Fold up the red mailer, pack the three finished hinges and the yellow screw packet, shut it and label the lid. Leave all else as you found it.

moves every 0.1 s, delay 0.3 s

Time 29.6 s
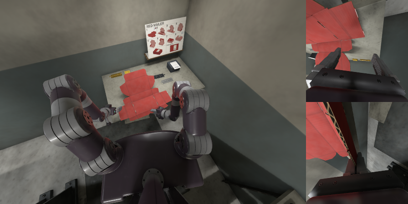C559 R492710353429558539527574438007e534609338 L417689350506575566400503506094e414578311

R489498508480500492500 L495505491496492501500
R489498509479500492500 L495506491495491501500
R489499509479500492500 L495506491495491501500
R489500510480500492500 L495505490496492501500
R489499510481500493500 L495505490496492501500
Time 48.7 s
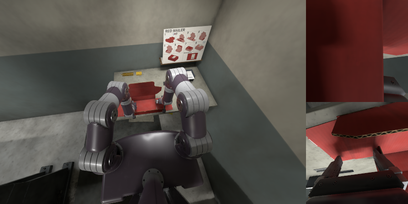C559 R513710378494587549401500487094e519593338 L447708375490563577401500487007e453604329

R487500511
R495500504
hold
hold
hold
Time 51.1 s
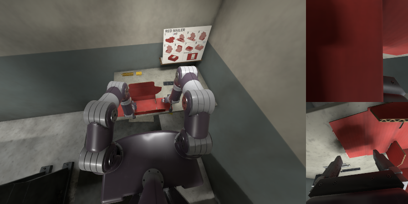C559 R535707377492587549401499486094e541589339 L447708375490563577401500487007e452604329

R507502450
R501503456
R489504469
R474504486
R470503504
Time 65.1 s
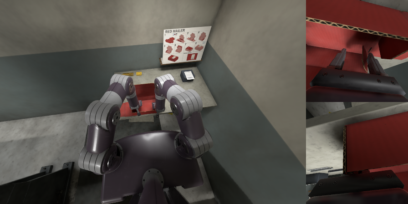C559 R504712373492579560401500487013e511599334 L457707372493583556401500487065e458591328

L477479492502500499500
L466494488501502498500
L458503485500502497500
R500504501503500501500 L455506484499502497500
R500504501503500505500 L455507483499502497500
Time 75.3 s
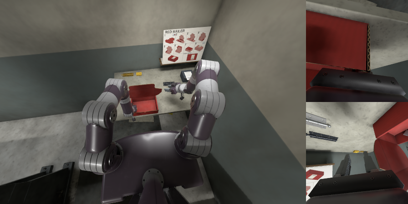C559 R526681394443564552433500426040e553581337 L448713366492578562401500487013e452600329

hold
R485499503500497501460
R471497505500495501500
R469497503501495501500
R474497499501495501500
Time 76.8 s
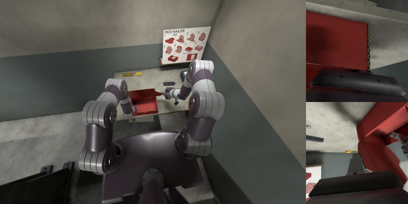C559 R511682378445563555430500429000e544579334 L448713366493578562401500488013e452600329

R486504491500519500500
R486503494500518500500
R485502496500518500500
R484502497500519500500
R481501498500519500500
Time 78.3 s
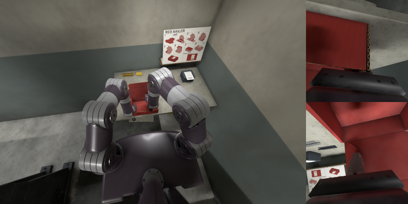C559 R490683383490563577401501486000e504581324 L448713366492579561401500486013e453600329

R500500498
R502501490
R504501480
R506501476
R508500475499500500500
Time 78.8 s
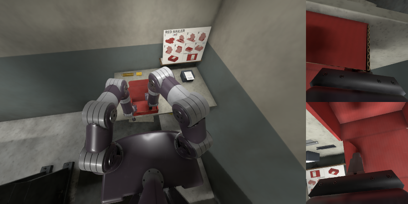C559 R490683382489563577401500486000e505581324 L448713366492579561401500487013e453600329

R512499477498500499500 L500504500
R515498479498500499500
R521498482497500500500
R528497484496500500500
R531497486496500499500
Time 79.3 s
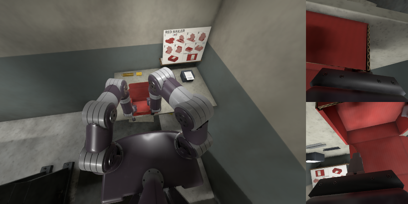C559 R497682369490565575401500486000e505577320 L448713366492579561401500487013e453600329

R529498489496500499500
R518499493
R506500497
hold
hold
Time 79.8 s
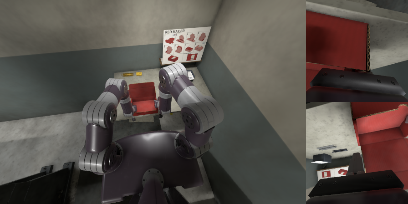C559 R509680363490569571401500486000e515572321 L448713366492579561401500487013e452600329

R496522494495500499540 L499501500503501501527
R493541488490500498540 L500499500
R493541489489500498530 L500495498502500500500
R494533493491500499500 L501489496
R496527499495500500500 L502481492
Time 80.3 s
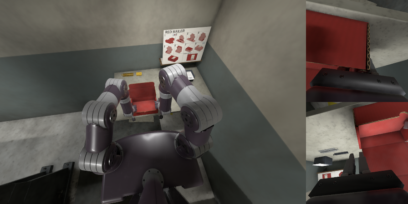C559 R508689361491574566401500486040e513578323 L448712366492578562401499488040e452599329

R497525504 L502475490500500500500
R498523509 L499471489
R498520512 L493469490
R498518512 L481472495503506500500
R499516510 L471476501506512500500
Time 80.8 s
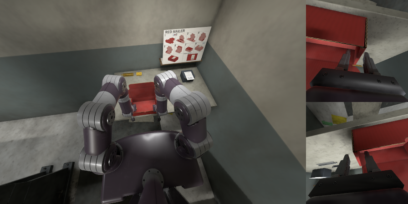C559 R506705363492580560401500486045e510590328 L448699361492578562401500488040e453588325

R499509505 L465479504507515500500
R499503501 L465480506507516500500
L470483512506517499500
L477486519505518499500
L483490524505519499500
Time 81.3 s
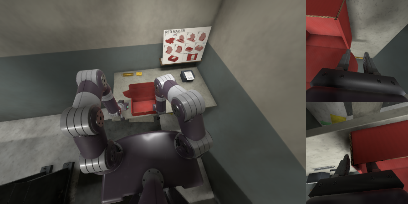C559 R505710367492580559401500486045e511596331 L434687362506572569400500509040e431578319

L487492527505520499500
L489493528504521498500
L490493525503519498500
L494496514502512499500
L499499504
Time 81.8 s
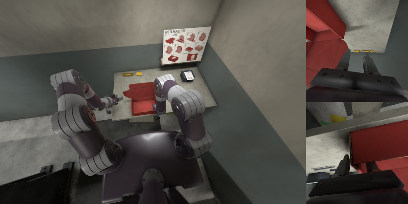C559 R505710367492580560401500486045e511596331 L424681377536565567412500547040e414579318

hold
hold
hold
hold
R501501500
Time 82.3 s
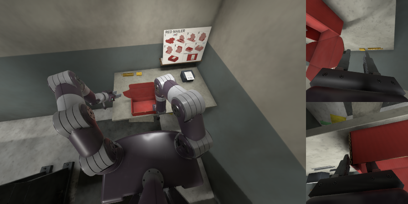C559 R505710367492580560401500486045e511596331 L423680380541564565415500553040e411580319

R502501500
L502501499
hold
hold
hold
R501501499500500500460 L512499508501502500460
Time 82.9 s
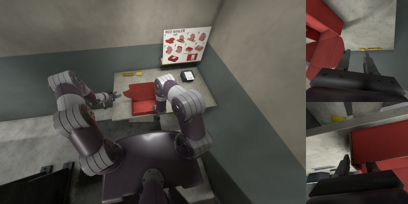C559 R506710367492580560401500486045e511596331 L423680380541564565415500553040e411580319

R501501499500500500460 L524498515501505500500
R501501499500500500472 L528498515501506500500
L525498509501505500500
L518498499501503500500
L513499489
R501502499 L509501480500501499500
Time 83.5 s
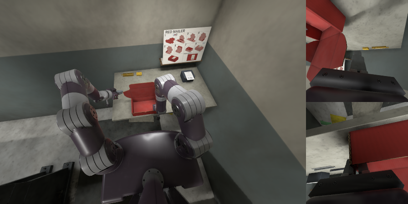C559 R506710367492580560401500486013e511596331 L432680385545563563419499559000e417581322

L506502475500500499500
R501503499 L507504474500497500500
R501504499 L509504475500494500500
L511505478500490500500
L513506481500486500500
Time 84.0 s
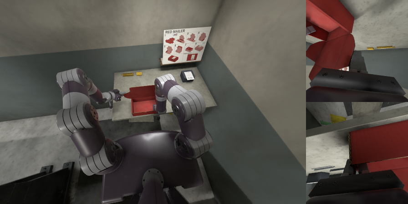C559 R506710367491580560401500486013e511596331 L437680377546562563420499559000e419579320

L514506486500484500500
L515506491500482500500
L515505494500481500500
L515503497499481500500
L515502500500482501500
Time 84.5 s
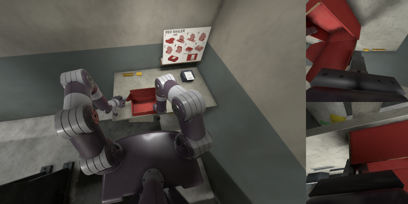C559 R506710367491580559401500485013e511596331 L443682368530562572408500539000e429579320

L516502501500482501500
L519501504500482500500
L521501506500483500500
L522501510500486500500
L522501515500491500500
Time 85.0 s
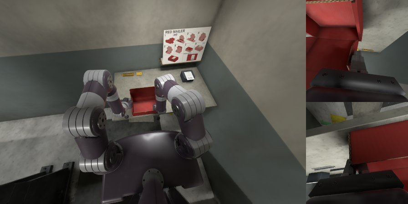C559 R506710367492580560401500486013e511596331 L450683367504562578400499505000e451579321

L518500519500496500500
L511500522
L504500523
L500500521
L499499513500500499500
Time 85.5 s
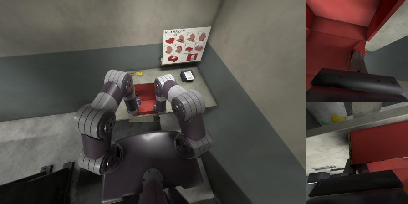C559 R505710367492580560401500487013e510596331 L459682375489562578401499486000e463580320

hold
L500500501
L501501498
L501501489
L501501480
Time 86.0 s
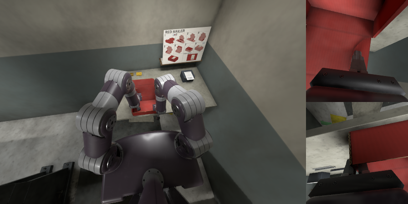C559 R505710367492580560401500487013e510596331 L460682382489562577401500486000e462580322

L500501474
L499500473499500500500
L496500473
L492499474498500500500
L484498475497500500500
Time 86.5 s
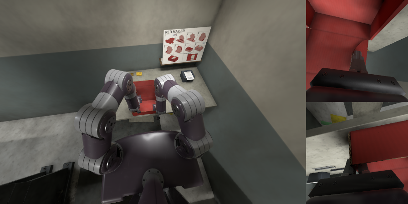C559 R506710367492580560401500487013e510596331 L460682373489563577401500486000e464578319

L478498476496500500500
L474498477495500499500
L474497479496499499500
L484499487498499500500
hold
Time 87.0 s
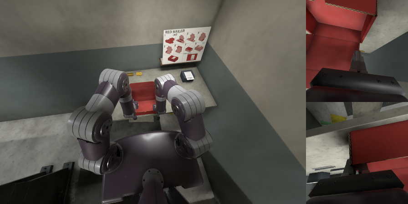C559 R505710367492580560401500487013e511596332 L452681360490567574401500487000e456574316

hold
hold
R501496499 L482496493500500500532
R501488499 L464491487
R500482497 L457489484
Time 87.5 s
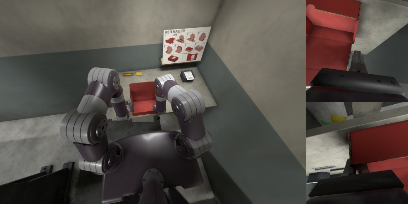C559 R505710367492580560401500487013e511596331 L446680355490569572401500486000e453572316

R501484493 L460491484500500500500
R505490487 L476495490
R508496484500499500500 L492499497
R506500489
L502501500
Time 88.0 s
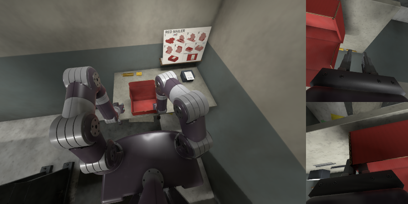C559 R507703365492580559401500486013e512589329 L429675349490569572401500487032e433567310

hold
R500501499
hold
hold
R501501499
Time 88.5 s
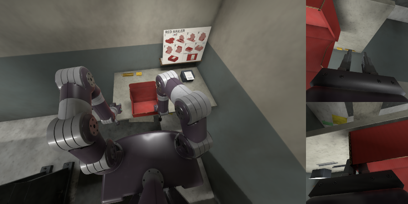C559 R508703361492580559401500485013e512589328 L428675349490569572401500486032e433567310

R501501498501499501500
hold
hold
hold
L499501500
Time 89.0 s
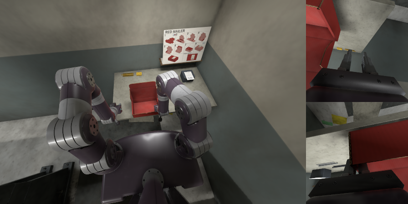C559 R508703361491580560401500484013e513589328 L428675349490569572401500486032e433567310

L494504503498501502500
L485510508495502506500
L473516514492504510500
L460521519488506513500
L449523520484508514500
L439523519481509514500
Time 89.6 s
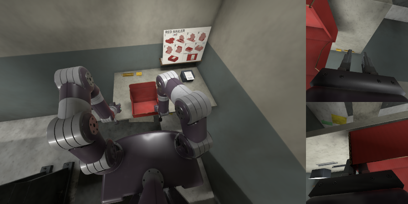C559 R508703361491580560401500484013e513589328 L423678352487572569401493489032e429569312

L430521515479511514500
L425518508478513512500
L423513500477515508500
L424508492478516505500
L429503484480516502500
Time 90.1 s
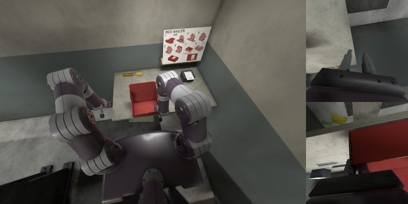C559 R508703361491580560401500484013e513589328 L391690362478586546406469514032e412577315

L433498477483516499500
L445495474486514498500
L458494476489512497500
L469494479491510497500
L479495484494507497500
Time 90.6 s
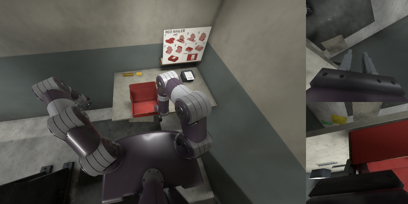C559 R509703361491580560401500484013e513589328 L351692354485598516419479554032e393586310

L490497491497504498500
L497499496
hold
hold
hold
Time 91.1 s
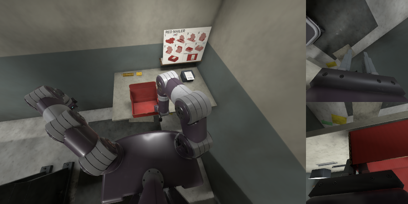C559 R509703361491580560401500484013e513589328 L341690347492599508425489565032e387591307

hold
B500500499
B502502493
B506506483
B510511471
B514514460
B517517450
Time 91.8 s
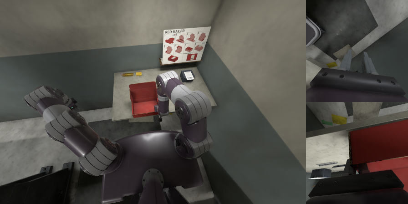C559 R508703361491580560401500484013e513589329 L341690347491599508425488565032e387591309

B520520442
B523523434
B525524428
B526525425
B527526423
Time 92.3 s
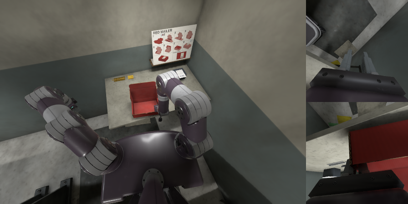C559 R508703361491580560401500484013e514589329 L341690347491599508425488565032e387591312

B528526422
B527526424
B525525428
B524523432
B521520439
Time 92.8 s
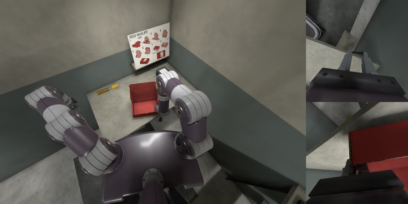C559 R509703361491580560401500484013e514589329 L341690347491599508425489565032e388591311

B518518447
B515515457
B511512467
R501500499 B507508478
B503503490
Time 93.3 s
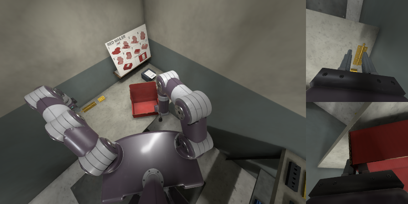C559 R509703360491580560401500484013e514589328 L341690347491599507425489565032e388590309

hold
hold
hold
hold
R500507500
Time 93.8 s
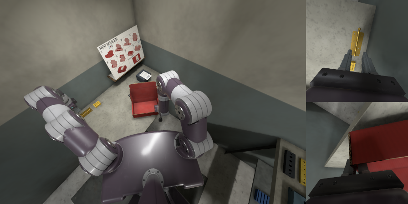C559 R509703361491580560401500484013e513589328 L341690347491599508425488565032e387590307

R501513499
R502514499
R502511499
R501509499
R500507499
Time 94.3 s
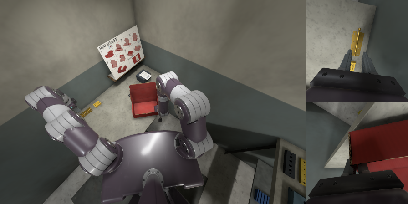C559 R509706361491580560401500484013e513593329 L341690347491599508425488565032e387591307

R500505499 L501500499
R501504499
hold
hold
R501502500
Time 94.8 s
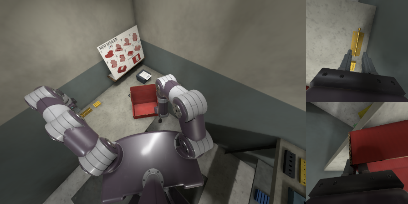C559 R509710361490580560401500484013e513597330 L341690347491599508425488565032e387591307

hold
L501503500
L501517503
L500532506
L499538507
L499535506
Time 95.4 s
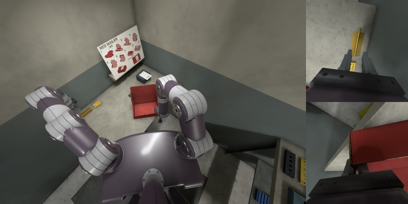C559 R509710361490580560401500484013e513597330 L341693348491599508425489565032e387594308

L500531503
L500527502
L500521501
L500517500
L500512499
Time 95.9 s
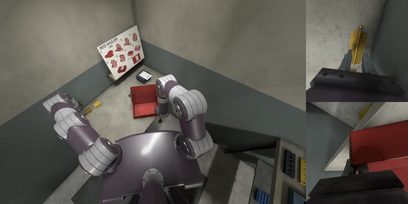C559 R509710361490580560401500484013e513597330 L340711351492599507425489565032e386612310

L501508499
L501504500
hold
hold
L501504499500500500468
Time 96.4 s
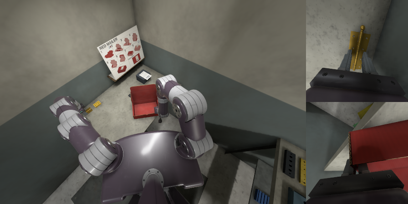C559 R508710361490580560401500484013e512597331 L340716351491599507425489565032e386617311

hold
hold
hold
hold
hold
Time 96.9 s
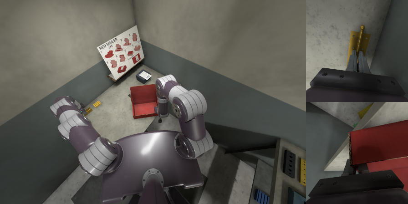C559 R508710361490580560401500484013e512597331 L340716351491599507424489565009e386617311

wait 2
L501501500
L501496499
L501485499
L501473500
L501464500
L501461499
L501468499
L501484500
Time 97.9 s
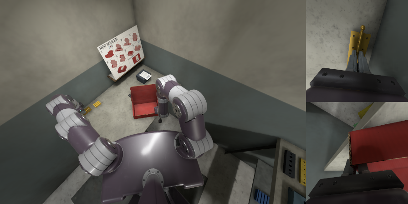C559 R509710361490579560401500484013e513597330 L340708351491599508425488565009e386607310

L501496500
hold
hold
hold
hold
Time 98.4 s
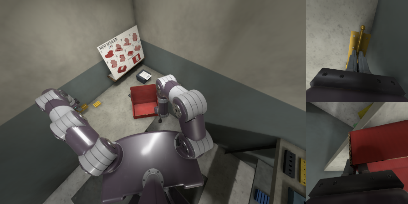C559 R509710361490580560401500484013e513597330 L340698351492599507425489565009e387600310

L501499499
hold
L501499500
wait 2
L509488498499503500500
L518478496498506499500
L526482494497506499500
L531493494497504499500
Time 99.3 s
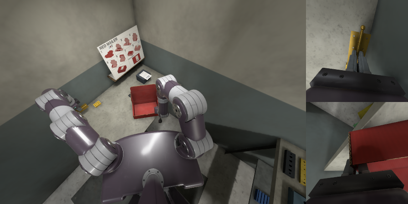C559 R509710361491579560401500484013e513597330 L343694351492599507427489567009e388597310

L533498494498504499500
L535498494498504499500
L543499492496505499500
L552499490495506498500
L557499489495507498500
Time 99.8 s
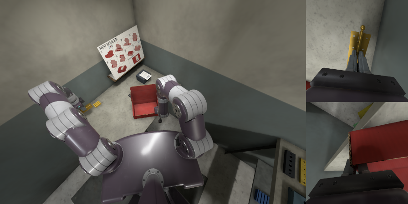C559 R509710361490579560401500484013e513597330 L357691348493600504432492573009e395585311

L558500489495508498500
L557500489495508498500
L557500489495507498500
L558500489495507497500
L557500490495507497500
